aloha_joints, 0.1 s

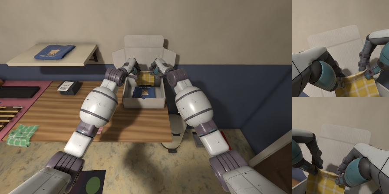R joints 52 14 -23 85 26 -37 21, 927 -40 1024, 50 45 -74, 82 4 57, 0, tips 21 50 155, 30 69 155, 5 68 155. L joints 51 13 -23 87 18 -40 25, 927 51 1026, 53 -37 -76, -82 1 -58, 0, tips 21 -50 154, 29 -68 156, 6 -66 155. Torso joints 525. Base. Head 0 43. Camera 165 1 1504, 73 0 -68, 0 -100 0
[0.891, 0.226, -0.396, 1.521, 0.307, -0.698, 0.440, 0.00, 0.021, -0.050, 0.154, 0.029, -0.068, 0.156, 0.006, -0.066, 0.155, 0.901, 0.243, -0.404, 1.490, 0.462, -0.650, 0.367, 0.00, 0.021, 0.050, 0.155, 0.030, 0.069, 0.155, 0.005, 0.068, 0.155, 0.525, 0.000, 0.000, 0.000, -0.001, 0.752]

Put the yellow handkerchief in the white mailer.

[0.919, 0.215, -0.404, 1.449, 0.318, -0.651, 0.422, 0.00, 0.023, -0.070, 0.147, 0.029, -0.054, 0.151, 0.007, -0.060, 0.152, 0.930, 0.234, -0.413, 1.423, 0.467, -0.611, 0.347, 0.00, 0.023, 0.071, 0.148, 0.029, 0.057, 0.151, 0.007, 0.062, 0.153, 0.525, 0.000, 0.000, 0.000, -0.003, 0.752]
